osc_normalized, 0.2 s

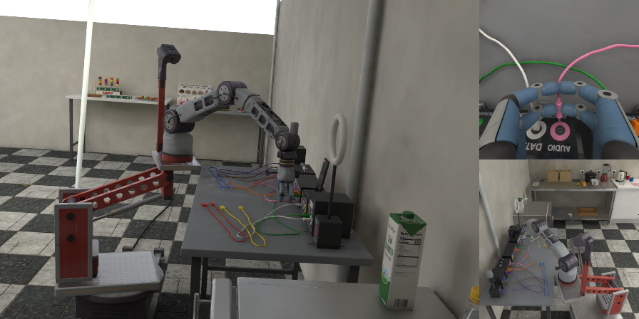R 632 -664 843, 1 -8 -100, 26 96 -7, 0, tips 18 -7 131, 18 6 131, -18 10 131, -18 -11 131. Base. Camera -95 -2401 1420, 28 94 -21, 96 -27 7

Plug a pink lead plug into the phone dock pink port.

[0.044, -0.011, 0.003, 0.000, 0.000, 0.000, 0.99, 0.000, 0.006, -0.006, 0.000, -0.007, -0.013, 0.000, -0.009, -0.013, 0.000, 0.006, -0.006, 0.000, 0.000, 0.000]
